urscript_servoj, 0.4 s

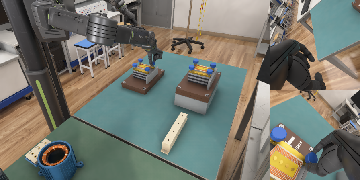R joints 89 46 -112 99 80 -31 8, 539 -131 110, 0 0 -100, 64 77 0, 11, tips 13 23 105, 14 55 105, 5 38 59, -8 34 53, -18 34 47. L joints 102 82 -115 125 65 -44 30, 453 289 181, 0 0 -100, -93 38 0, 16, tips 14 -20 90, 14 -59 92, 5 -36 62, -8 -34 55, -18 -33 50. Torso joints 739. Base. Camera 354 -1074 617, 7 81 -58, 99 -11 -3
servoj([1.5479, 0.8041, -1.9565, 1.7283, 1.3917, -0.5346, 0.1358]) # right
rq_move(220) # right
set_thumb([0.013, 0.023, 0.105]) # right
set_index([0.014, 0.055, 0.105]) # right
set_middle([0.005, 0.038, 0.059]) # right
set_ring([-0.008, 0.034, 0.053]) # right
set_little([-0.018, 0.034, 0.047]) # right
servoj([1.7847, 1.4391, -2.0125, 2.1892, 1.1399, -0.7750, 0.5293]) # left
rq_move(205) # left
set_thumb([0.014, -0.020, 0.090]) # left
set_index([0.014, -0.059, 0.092]) # left
set_middle([0.005, -0.036, 0.062]) # left
set_ring([-0.008, -0.034, 0.055]) # left
set_little([-0.018, -0.033, 0.050]) # left
set_torso([0.739])
set_base([0.000, 0.000, 0.0000])

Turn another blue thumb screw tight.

servoj([1.5476, 0.8038, -1.9568, 1.7288, 1.3899, -0.5345, 0.1381]) # right
rq_move(210) # right
set_thumb([0.002, 0.022, 0.105]) # right
set_index([0.025, 0.057, 0.105]) # right
set_middle([0.005, 0.038, 0.058]) # right
set_little([-0.018, 0.034, 0.048]) # right
rq_move(206) # left
set_thumb([0.014, -0.019, 0.090]) # left
set_middle([0.006, -0.036, 0.062]) # left
set_little([-0.018, -0.033, 0.049]) # left
set_base([0.000, 0.000, 0.0003])
